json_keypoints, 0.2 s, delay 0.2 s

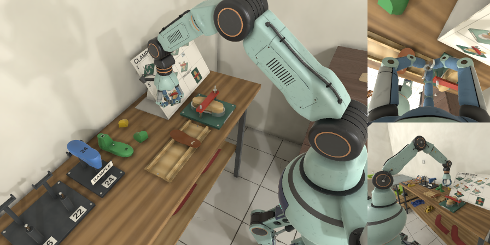R 504 -269 122, 0 0 -100, -40 -92 0, 13, tips 0 -16 132, 11 7 131, -12 7 132. Base. Camera 221 534 801, 20 -70 -68, -98 -21 -7
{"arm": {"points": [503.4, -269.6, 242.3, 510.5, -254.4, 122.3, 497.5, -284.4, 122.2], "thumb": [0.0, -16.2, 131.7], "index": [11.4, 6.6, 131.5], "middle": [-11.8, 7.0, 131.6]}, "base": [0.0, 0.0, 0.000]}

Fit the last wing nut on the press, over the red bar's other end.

{"arm": {"points": [412.2, -308.7, 237.0, 416.8, -299.9, 117.0, 408.5, -318.4, 117.0], "thumb": [0.0, -11.0, 127.9], "index": [4.0, 2.8, 126.3], "middle": [-4.3, 2.2, 126.1]}, "base": [-0.1, 0.0, 0.000]}
